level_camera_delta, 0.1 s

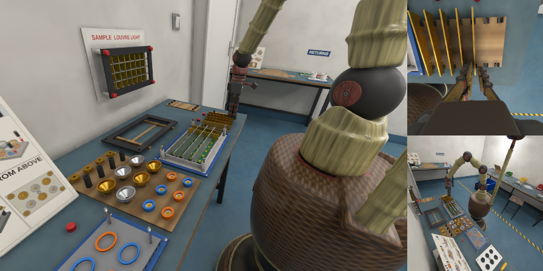R 179 374 881, 0 100 -1, 28 1 96, 13. Base. Camera 412, 4 50 86, 100 -7 0

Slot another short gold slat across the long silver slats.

R500500500500500500487 B500500500
